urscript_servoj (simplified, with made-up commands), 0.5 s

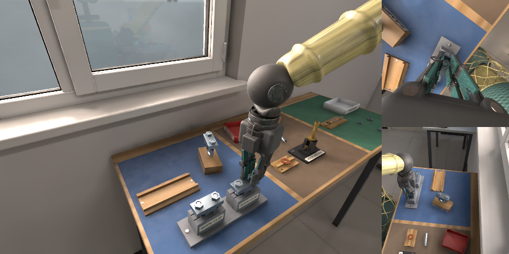R joints 142 27 46 128 -56 -56 140, 532 -56 101, -1 0 -100, -93 -37 1, 16. Torso joints 476. Camera 238 228 465, 80 -31 -51, -36 -93 -1
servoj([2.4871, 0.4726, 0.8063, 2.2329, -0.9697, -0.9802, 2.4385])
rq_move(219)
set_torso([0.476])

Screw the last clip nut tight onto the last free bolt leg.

servoj([2.4871, 0.4732, 0.8054, 2.2322, -0.9706, -0.9778, 2.4398])
rq_move(196)
